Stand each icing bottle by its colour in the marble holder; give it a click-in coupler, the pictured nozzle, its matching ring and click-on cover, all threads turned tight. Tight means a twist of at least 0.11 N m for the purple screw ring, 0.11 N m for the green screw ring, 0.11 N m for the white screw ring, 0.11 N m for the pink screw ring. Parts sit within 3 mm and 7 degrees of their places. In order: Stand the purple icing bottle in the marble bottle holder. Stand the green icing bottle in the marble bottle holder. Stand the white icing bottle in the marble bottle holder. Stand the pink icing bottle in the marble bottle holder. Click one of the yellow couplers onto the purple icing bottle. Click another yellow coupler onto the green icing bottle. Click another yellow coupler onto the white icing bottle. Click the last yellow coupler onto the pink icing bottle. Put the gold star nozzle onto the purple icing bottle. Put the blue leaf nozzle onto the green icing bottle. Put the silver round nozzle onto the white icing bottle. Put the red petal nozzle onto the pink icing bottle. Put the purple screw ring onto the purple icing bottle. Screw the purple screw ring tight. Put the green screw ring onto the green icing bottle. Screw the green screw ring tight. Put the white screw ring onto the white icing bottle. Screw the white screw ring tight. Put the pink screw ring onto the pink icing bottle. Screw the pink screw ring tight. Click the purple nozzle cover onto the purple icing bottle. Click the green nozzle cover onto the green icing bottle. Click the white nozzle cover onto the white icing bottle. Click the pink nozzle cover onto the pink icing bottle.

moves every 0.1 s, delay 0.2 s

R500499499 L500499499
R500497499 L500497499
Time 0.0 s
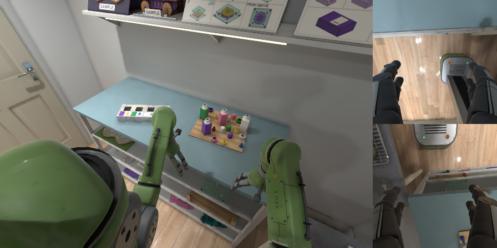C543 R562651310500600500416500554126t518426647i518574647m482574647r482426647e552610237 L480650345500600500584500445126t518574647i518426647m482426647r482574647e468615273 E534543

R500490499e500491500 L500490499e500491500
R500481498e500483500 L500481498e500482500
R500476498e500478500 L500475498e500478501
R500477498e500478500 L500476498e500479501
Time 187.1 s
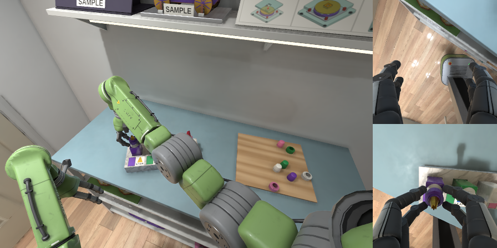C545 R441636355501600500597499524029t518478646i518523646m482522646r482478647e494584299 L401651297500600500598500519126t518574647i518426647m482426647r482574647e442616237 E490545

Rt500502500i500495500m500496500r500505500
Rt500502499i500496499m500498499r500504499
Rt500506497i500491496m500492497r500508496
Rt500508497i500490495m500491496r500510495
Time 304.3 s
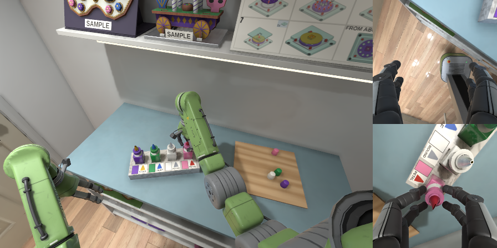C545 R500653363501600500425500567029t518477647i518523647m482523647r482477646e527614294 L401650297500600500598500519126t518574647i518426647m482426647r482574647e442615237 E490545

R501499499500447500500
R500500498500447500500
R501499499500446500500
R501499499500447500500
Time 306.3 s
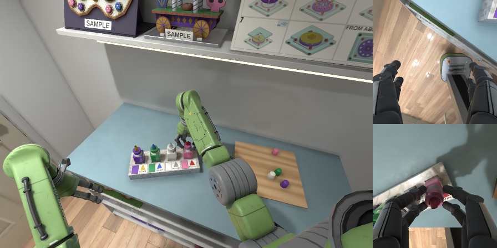C545 R500653363500600499595500470029t518477647i518523647m482523647r482477646e528598291 L401649297500600500598500519126t518574647i518426647m482426647r482574647e442615237 E490545

Rt500505500i500494500m500495500r500508500
Rt500505500r500505500
Rt500505500i500494500m500495500r500505500
Rt500505500i500495500m500495500r500505500
Rt500504500m500495500r500501500
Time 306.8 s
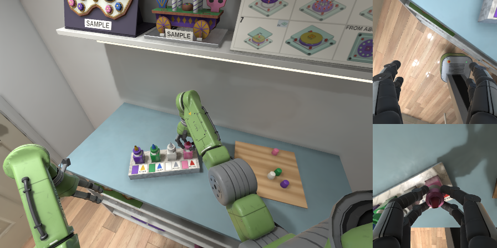C545 R500653363500600499595500469020t518482647i518518647m482519647r482482647e528598291 L401649297500600500598500519126t518574647i518426647m482426647r482574647e442615238 E490545

Rt500503499i500495498m500495498r500505498
R501500499t500506497i500490496m500491496r500510496
R501500499500504500500t500508496i500489495m500489495r500513495
R501500499500522500500t500507497
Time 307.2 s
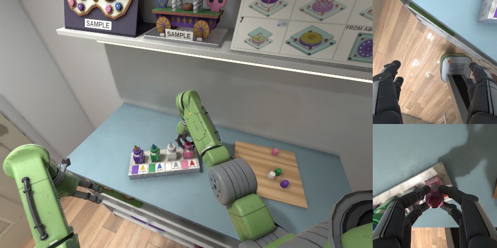C545 R500653363500600499595500469014t519485647i518515647m482516647r482483647e528598291 L401649297500600500598500519126t518574647i518426647m482426647r482574647e442615238 E490545

R501499499501541500500r500511496
R501499499501551500500i500490496m500489496r500511496
R501500499500553500500t499508497i500489495m500488495r500513495
R501500499500552500500t499509496i500487494m500486494r500515494
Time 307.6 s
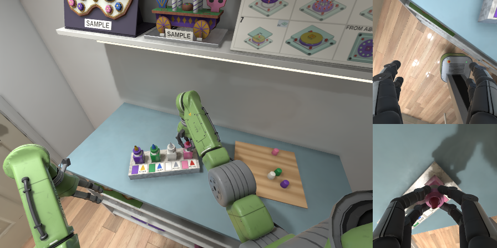C545 R500653363500600500575500434011t519486646i518513646m482515646r482485646e528600291 L401649297500600500598500519126t518574647i518426647m482426647r482574647e442615237 E490545

R501500499500552500500i500486494m500485494
R501499499500553500500i500487495
R501499499500553500500r500515494
R501499499500553500500t500509496i500486494
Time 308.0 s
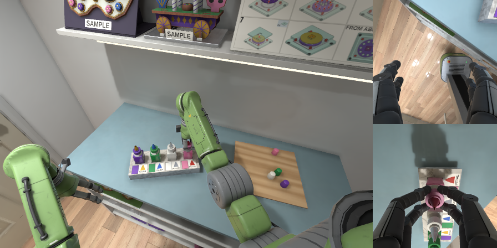C545 R500653363500600500507500400010t519486646i518513645m482515646r482485646e528605292 L401649297500600500598500519126t518574647i518426647m482426647r482574647e442615238 E490545

R501499499500552500500
R501500499500552500500
R501500499500553500500
R500499499500553500500
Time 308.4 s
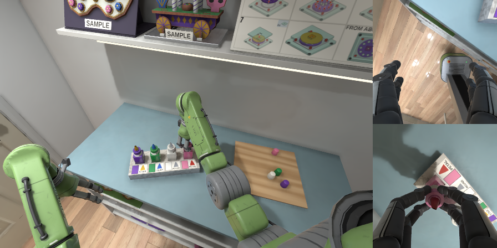C545 R500653363500600500434500424010t519487645i518512646m482515646r482485646e528610293 L401649297500600500598500519126t518574647i518426647m482426647r482574647e442615237 E490545

R501500499500552500500
R501500499500552500500e499504503
R501499499500553500500
R501500499500552500500e499500503
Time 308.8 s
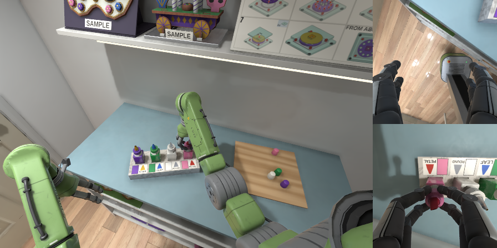C545 R500653363500600501401500483009t519487645i518512645m482515646r482485646e527614294 L401649297500600500598500519126t518574647i518426647m482426647r482574647e442615237 E490545

R501499499500553500500e500497502
R501500499500553500500e500498502
R501500499500553500500e500500502
R501499499500552500500e500500502
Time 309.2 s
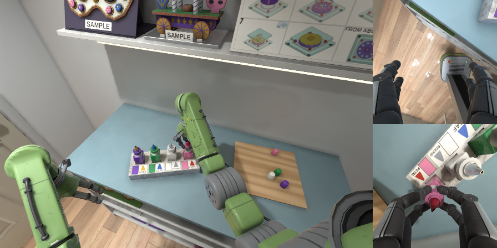C545 R500654363501600500424501565009t519487645i518512645m482515646r482485646e527615294 L401650297500600500598500519126t518574647i518426647m482426647r482574647e442615237 E490545

R501499499500552500500
R501500499500553500500e500505503
R501499499501553500500
R501499499501553500500
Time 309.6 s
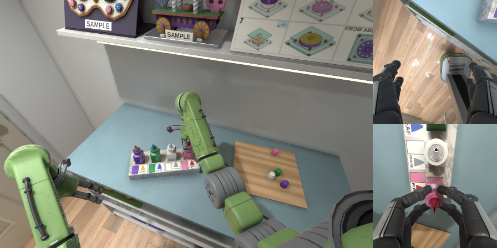C545 R500654363501600499492501600009t519487645i518512645m482515646r482485646e527615295 L401650297500600500598500519126t518574647i518426647m482426647r482574647e442615237 E490545

R501499499500549500500
R501499499500530500500
R501499499500511500500
Rt499506498i500489496m500488496r500513495
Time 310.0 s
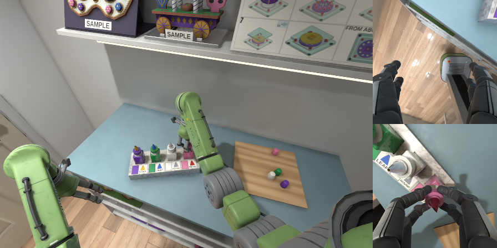C545 R500654363500600499560500580009t519487645i518512645m482515646r482485646e527618296 L401650297500600500598500519126t518574647i518426647m482426647r482574647e442615237 E490545

R501499498t499505499i500492497m500491497r500510497
hold
Rt499501499i500496498m500495498r500506498
Rt499495500i500504500m500502500r500499499
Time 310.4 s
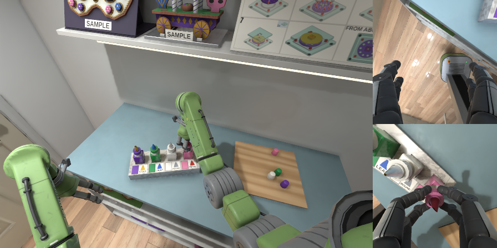C545 R500654363500600499564500577010t519487646i518513646m482515646r482484646e527618296 L401650297500600500598500519126t518574647i518426647m482426647r482574647e442615237 E490545

Rt499491501i500509501m500507501r500494500
Rt499492501i500510501m500507500r500493500
Rt500494501i500509501r500493501
Rt500498500i500504500m500503500r500497500
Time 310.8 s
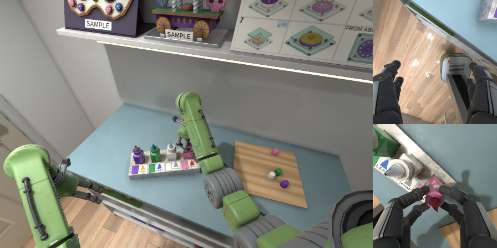C545 R500654363500600499563500577021t518480646i518518646m482519646r482481646e527618296 L401650297500600500598500519126t518574647i518426647m482426647r482574647e442615237 E490545

Ri500501500m500501500
R500499499500496500500i500499500
R500499499500478500500
R501499499500459500500
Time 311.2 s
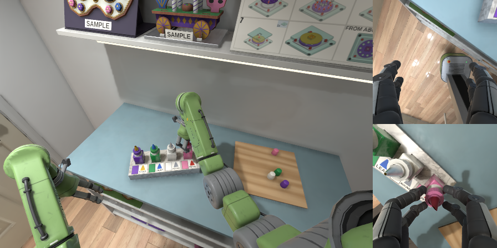C545 R500654363501600499563500578030t518477647i518523646m482523646r482477646e527618296 L401650297500600500598500519126t518574647i518426647m482426647r482574647e442615237 E490545

R501500499500450500500
R501499499500447501500
R501499499500447501500
R501499499500447500500
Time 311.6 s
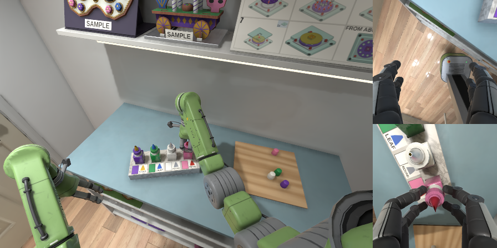C545 R500654363501600500508500600029t518477647i518523646m482523646r482477646e527616295 L401650297500600500598500519126t518574647i518426647m482426647r482574647e442615237 E490545

R501499499500447500500
R501499499500447500500
R501499499500448500500
R501499498500448500500
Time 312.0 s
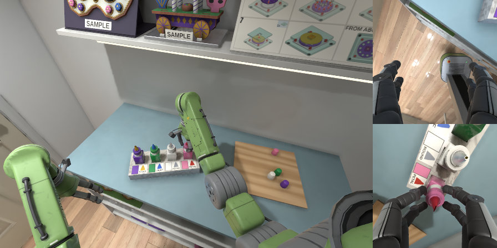C545 R500654363500600500435500576029t518477647i518523646m482523646r482477646e527613294 L401650297500600500598500519126t518574647i518426647m482426647r482574647e442615237 E490545

R501499499500447500500
R500499499500447500500
R501500499500447500500
R501500499500447500500
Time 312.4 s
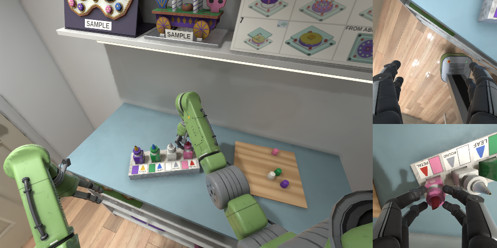C545 R500654363501600500400501508029t518477647i518523646m482523646r482477646e528610293 L401650297500600500598500519126t518574647i518426647m482426647r482574647e442615238 E490545

R501499499500448500500
R501499499500447500500
R500499499500447500500
R501499499500448500500
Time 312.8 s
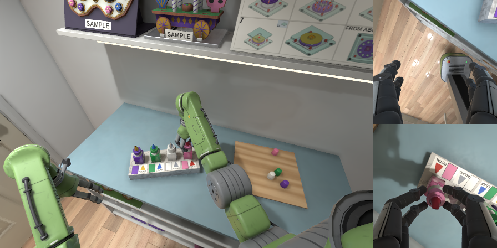C545 R500654363500600500424500435029t518477647i518523646m482523646r482477646e528607292 L401650297500600500598500519126t518574647i518426647m482426647r482574647e442615237 E490545

R501499499500448501500
R501499499500447500500
R500499498500447500500
R500499499500447500500
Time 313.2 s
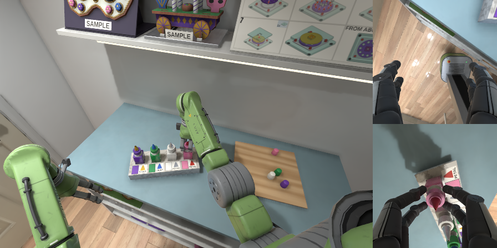C545 R500654363500600500483500402029t518477647i518523646m482523646r482477646e528603292 L401650297500600500598500519126t518574647i518426647m482426647r482574647e442615238 E490545

R501500499500447500500
R501499499500447500500e500498500
R501499499500447501500e500502501
R501500499500451501500
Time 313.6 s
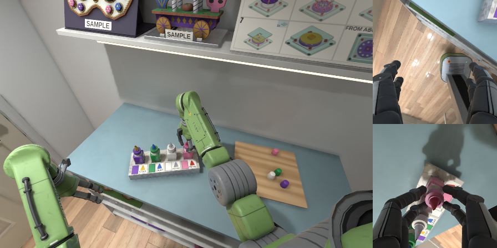C545 R500654363500600500566500424029t518477647i518523646m482523646r482477646e528599291 L401650297500600500598500519126t518574647i518426647m482426647r482574647e442615237 E490545

R501499499500469500500e500500501
hold
hold
hold
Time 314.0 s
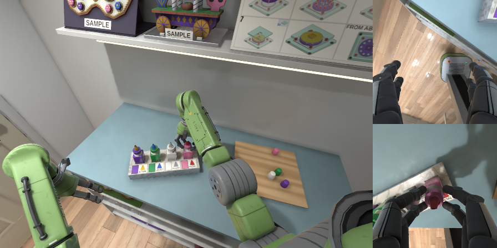C545 R500653363500600499596500472029t518477647i518523646m482523646r482477646e528598291 L401649297500600500598500519126t518574647i518426647m482426647r482574647e442614237 E490545

Rt500503500i500497500m500498500r500502500
Rt500505500i500495500m500492500r500508500
Rt500505500m500491500r500510500
Rt500505500i500495500m500496500r500504500
Rt500505500i500495500m500496500r500499500
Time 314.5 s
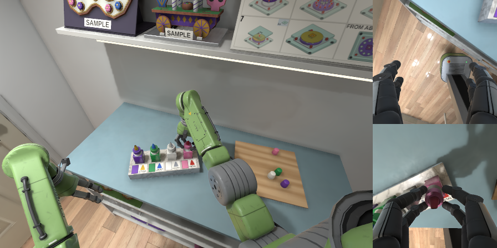C545 R500653363500600499596500472025t518480647i518521647m482521646r482479646e528599291 L401649297500600500598500519126t518574647i518426647m482426647r482574647e442614238 E490545

Rt501500500i500495500m500501500r500499500
Rt500504498i500495498m500493498r500508498
Rt500507496i500492496m500488495r500514495
R501500499500503500500t500509497i500491496r500515495
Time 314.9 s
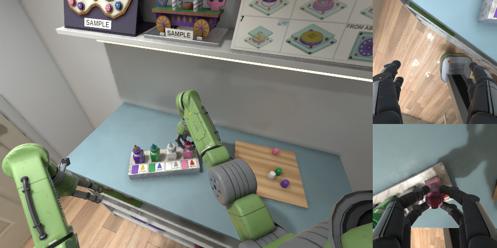C545 R500653363500600499596500472017t518483647i518516647m482517647r482482647e528599292 L401649297500600500598500519126t518574647i518426647m482426647r482574647e442614238 E490545

R501500499501521500500m500489496r500512496
R501499499501541500500t500506498m500489496
R501499499500551500500t499506498i500490497m500488496r500511496
R501500499500553500500t499507497i500489496m500487495r500513495
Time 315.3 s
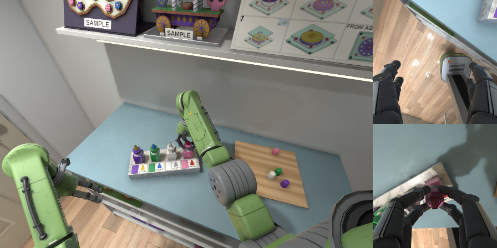C545 R500653363500600500592500460013t519485646i518514646m482515646r482486646e528600291 L401649297500600500598500519126t518574647i518426647m482426647r482574647e442614237 E490545

R501500499500552500500t499509496i500487494m500485494r500515494
R501500499500552500500i500487494m500484494
R501500499500553500500
R501500499500553500500m500485494
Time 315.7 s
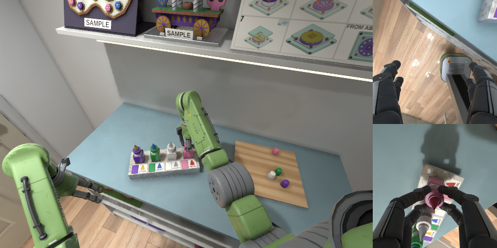C545 R500653363500600500538500408012t519486646i518514646m482515646r482486646e528604292 L401649297500600500598500519126t518574647i518426647m482426647r482574647e442614238 E490545

R501499499500552500500
R501499499500552500500
R501500499500553500500
R501500499500553500500e498504502
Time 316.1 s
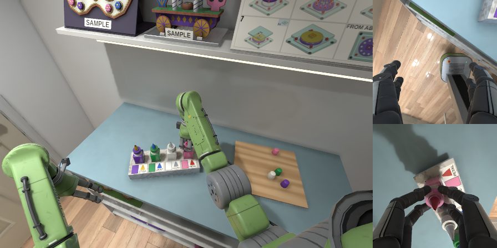C545 R500653363500600500462500407012t519486646i518513645m482514646r482486646e528609293 L401649297500600500598500519126t518574647i518426647m482426647r482574647e442614238 E490545

R501500499500552500500
R501500499500552500500
R501500499500552500500
R501499499500553500500e498502502
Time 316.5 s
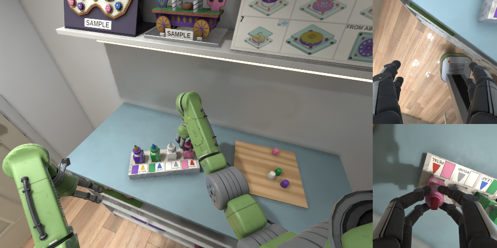C545 R500653363500600501408500461012t519486646i518513645m482514646r482486646e528612293 L401649297500600500598500519126t518574647i518426647m482426647r482574647e442614238 E490545

R501499499500553500500
R501500499500552500500e499499503
R501499499500552500500
R501500499500553500500
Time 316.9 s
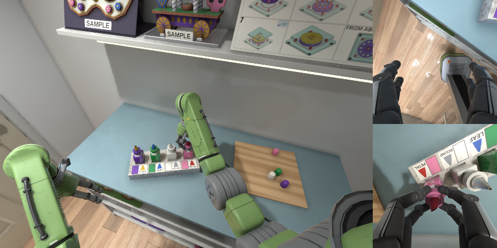C545 R500654363500600501404500528012t519486646i518513645m482514646r482486646e527615294 L401649297500600500598500519126t518574647i518426647m482426647r482574647e442615237 E490545

R501500499500553500500
R501499499500552500500
R501499499500552500500
R501499499500552500500
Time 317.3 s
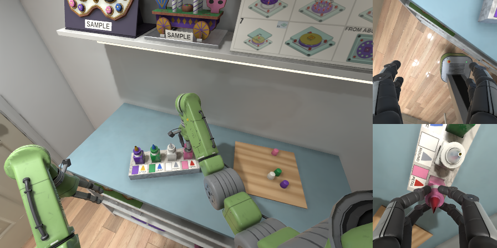C545 R500655363501600500461500592011t519486646i518513645m482514646r482486646e527617295 L401650297500600500598500519126t518574647i518426647m482426647r482574647e442615238 E490545

R501499499500552500500
R501499499501549500500
R501499499501531500500
hold
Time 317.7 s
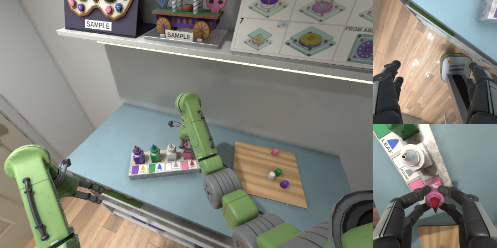C545 R500655363501600499536501593012t519486646i518513645m482514646r482486646e526619296 L401650297500600500598500519126t518574647i518426647m482426647r482574647e442615237 E490545

Rt500507497i500490496m500488495r500513495
R501499499500500501500t500505498i500492497m500490496r500510496
hold
R501499498500500500500i500492497
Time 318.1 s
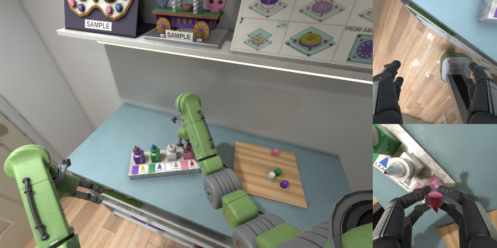C545 R500655363501600500560500580012t519486646i518513645m482514646r482486646e526620296 L401650297500600500598500519126t518574647i518426647m482426647r482574647e442615237 E490545

hold
hold
hold
Rt499502499i500496499m500494498r500506498
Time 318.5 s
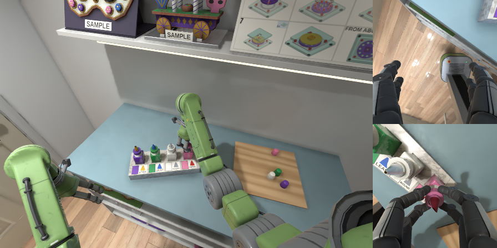C545 R500655363500600499560500580012t519485646i518514645m482514646r482485646e527620296 L401650297500600500598500519126t518574647i518426647m482426647r482574647e442615237 E490545

Rt499497500i500503500m500502499r500498499
Rt499493501i500508501m500508501r500493501
Rt499493501i500509501m500508501r500492501
Rt500494501i500509501m500508501r500493501
Rt500497500i500504500m500503500r500497500
Rt500499500i500501500
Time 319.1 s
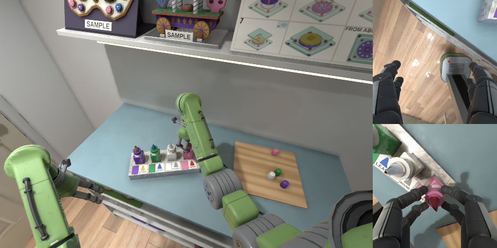C545 R500655363500600499560500580026t518478646i518521646m482521647r482479647e527620296 L401650297500600500598500519126t518574647i518426647m482426647r482574647e442615237 E490545

R500499499500497500500t500501500i500499500
R500499499500479500500t500501500
R501499499500459500500
R501500499500450500500
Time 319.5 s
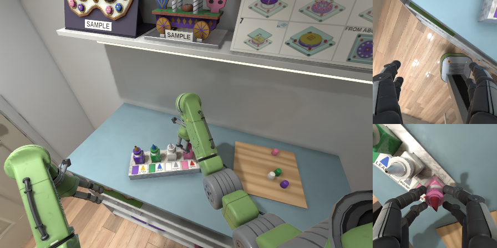C545 R500655363500600499556500583030t518477647i518523646m482523646r482477647e527620296 L401650297500600500598500519126t518574647i518426647m482426647r482574647e442615237 E490545

R501499499500448500500
R501499499500448500500
R501499499500448500500
R501500499500448500500
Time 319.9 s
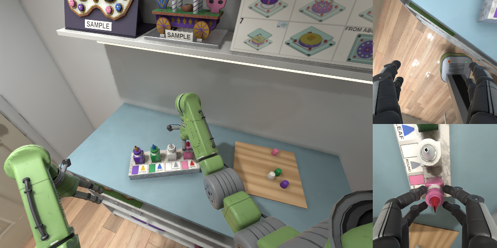C545 R500655363501600500486500599029t518478647i518523646m482523646r482477647e527617295 L401650297500600500598500519126t518574647i518426647m482426647r482574647e442615237 E490545

R501499499500448500500
R501499499500448500500
R501499499500448500500
R501499499500448500500
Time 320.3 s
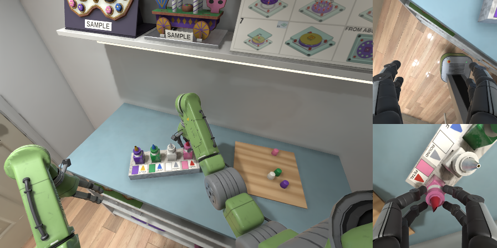C545 R500655363501600500421501561029t518478647i518523646m482523646r482477647e527614294 L401650297500600500598500519126t518574647i518426647m482426647r482574647e442615237 E490545

R501499499500448500500
R501499499500448500500
R501499499500449500500
R500499499500449500500
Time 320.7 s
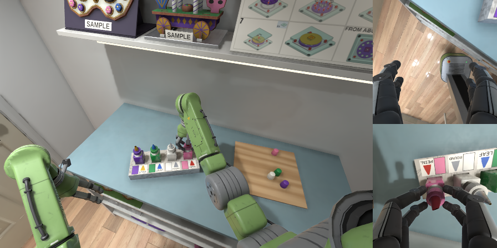C545 R500655363500600501401500488029t518478647i518523646m482523646r482477647e528611293 L401650297500600500598500519126t518574647i518426647m482426647r482574647e442615237 E490545

R500499499500448500500
R501500499500448500500
R501499499500448500500
R501499499500448500500
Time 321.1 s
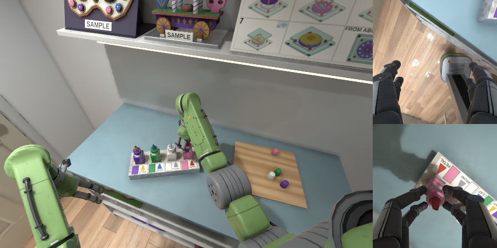C545 R500655363500600500437500422029t518478647i518523646m482523646r482477647e528608292 L401650297500600500598500519126t518574647i518426647m482426647r482574647e442615237 E490545

R501499498500448500500
R501500498500448500500
R500500499500448500500
R501499499500448500500
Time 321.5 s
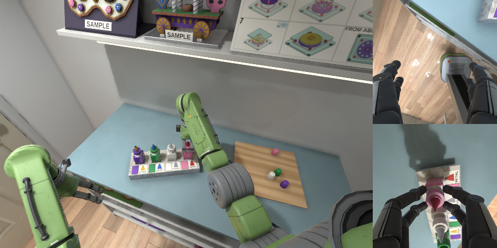C545 R500655363500600500510500400029t518478647i518523646m482523646r482477647e528604292 L401650297500600500598500519126t518574647i518426647m482426647r482574647e442615237 E490545

R501499499500449501500
R501499499500448500500
R500499499500452500500e499499501
R500499499500470500500
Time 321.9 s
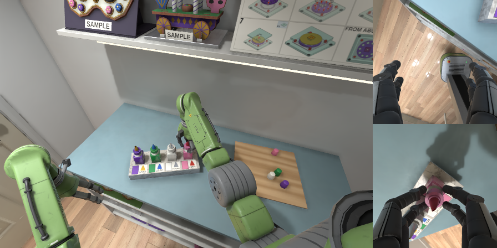C545 R500655363500600499576500435029t518478647i518523646m482523646r482477647e529601291 L401650297500600500598500519126t518574647i518426647m482426647r482574647e442615237 E490545

R501500499500489500500
hold
hold
Rt500503500i500498500m500498500r500503500
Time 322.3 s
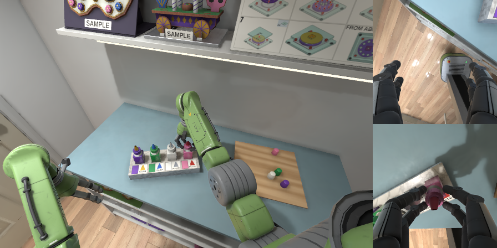C545 R500654363500600499595500468029t518478647i518523646m482523646r482477647e528599291 L401649297500600500598500519126t518574647i518426647m482426647r482574647e442615237 E490545

Rt500505500i500492500m500492500r500505500
Rt500505500i500495500m500490500
Rt500505500i500495500m500495500r500505500
Rt500505500i500495500m500496500r500505500
Rt500501499i500498499m500497499r500503499
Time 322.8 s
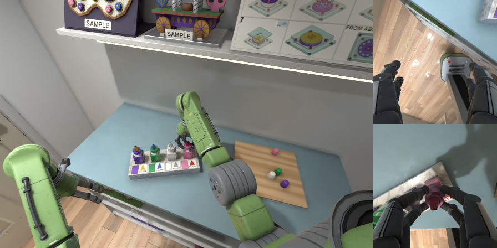C545 R500654363500600499594500467019t518482647i518517646m482516647r482481647e528600291 L401649297500600500598500519126t518574647i518426647m482426647r482574647e442615238 E490545

Rt500504498i500493497m500491497r500507497
Rt500507496i500489495m500486494r500511495
R501499499500503501500t500507497i500490496m500488495
R501499499501521501500
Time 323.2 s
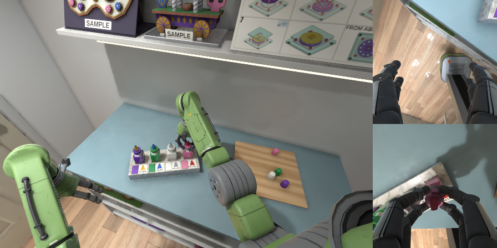C545 R500654363500600499594500467015t518484646i518515646m482515646r482483646e528599291 L401649297500600500598500519126t518574647i518426647m482426647r482574647e442615237 E490545

R501499499501541500500i500492497
R500499499500550500500t500506498i500491497m500489496r500511496
R500499499500552500500t500508497i500490496m500487495r500513495
R501499499500553500500t500509497i500488495m500486494r500514494
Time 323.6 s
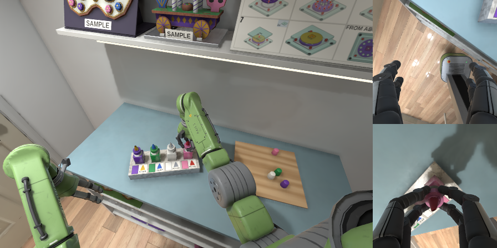C545 R500654363499600500574500433013t519485646i518514645m482514646r482484646e529602291 L401649297500600500598500519126t518574647i518426647m482426647r482574647e442615237 E490545

R501499499500553500500i500487495m500485494r500515494
R501499499500552500500
R501499499500552500500
R501499499500552500500
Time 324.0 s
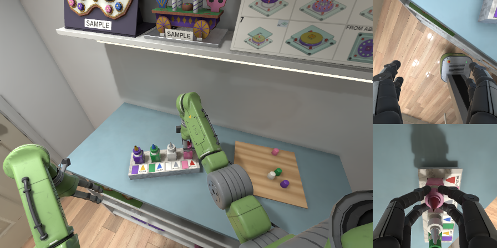C545 R500654363500600500505500400012t519486646i518514645m482514646r482484646e528606292 L401649297500600500598500519126t518574647i518426647m482426647r482574647e442615237 E490545

R500499499500552500500i500488495
R500499499500552500500
R501499499500552500500
R501499499500552500500
